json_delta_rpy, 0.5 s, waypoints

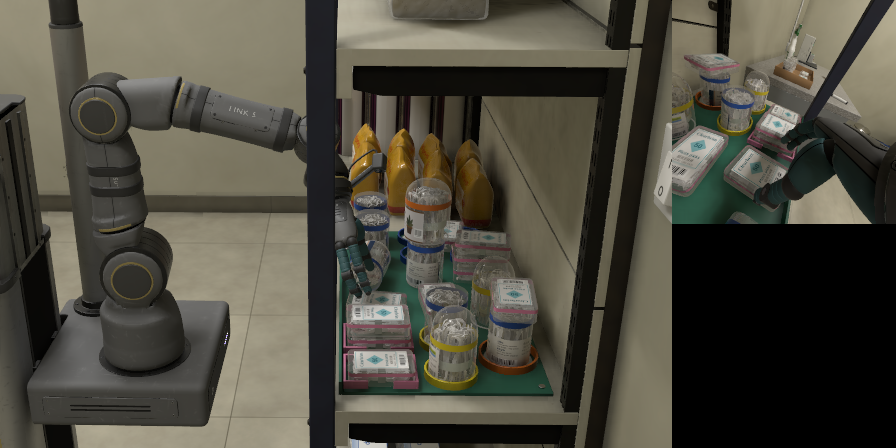R 421 -127 60, 40 -6 -92, -11 -99 1, 65, tips 13 0 105, 18 78 105, 4 78 105. Base. Camera 399 -1247 631, -2 92 -40, 100 2 0

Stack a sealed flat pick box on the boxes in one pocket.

{"arm": {"position": {"x": -1.0, "y": 2.3, "z": -12.1}, "rotation": {"roll": 0.0, "pitch": -6.6, "yaw": -0.7}, "thumb": {"thumb_x": 0.1, "thumb_y": -0.2, "thumb_z": 0.0}, "index": {"index_x": 0.0, "index_y": -0.1, "index_z": -0.8}, "middle": {"middle_x": 0.0, "middle_y": -0.2, "middle_z": 0.0}}}
